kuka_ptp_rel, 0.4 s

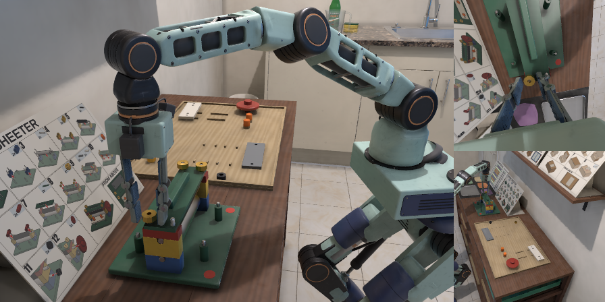R joints -13 55 29 42 -23 86 -43, 637 265 146, 1 1 -100, -97 25 0, 37. Torso joints 240. Base. Camera 552 863 548, -9 -90 -44, -100 10 -1

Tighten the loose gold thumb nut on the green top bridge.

PTP_REL {A1 1.74, A2 1.57, A3 6.51, A4 -0.92, A5 -5.65, A6 1.55, A7 -48.54}
